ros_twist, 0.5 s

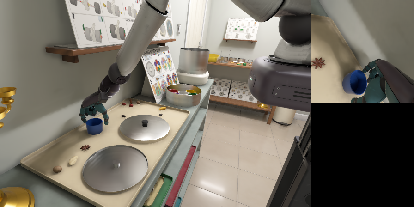R 668 158 45, 6 -16 -99, 94 35 0, 50, tips 15 3 124, 15 91 125, 6 44 74, -10 40 66, -21 39 59. Base. Camera 199 620 400, 38 -84 -40, -90 -43 4

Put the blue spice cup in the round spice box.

twist: {linear: {x: 0.000, y: 0.000, z: -0.001}, angular: {x: 0.00, y: 0.00, z: 0.00}}
gripper: {position: 0.032}
thumb: {thumb_x: 0.001, thumb_y: 0.025, thumb_z: 0.000}
index: {index_x: 0.000, index_y: -0.025, index_z: 0.000}
middle: {middle_x: 0.000, middle_y: 0.000, middle_z: 0.000}
ring: {ring_x: 0.000, ring_y: 0.000, ring_z: 0.000}
little: {little_x: 0.000, little_y: 0.000, little_z: 0.000}
cmd_vel: {linear: {x: 0.000, y: 0.000}, angular: {z: 0.000}}
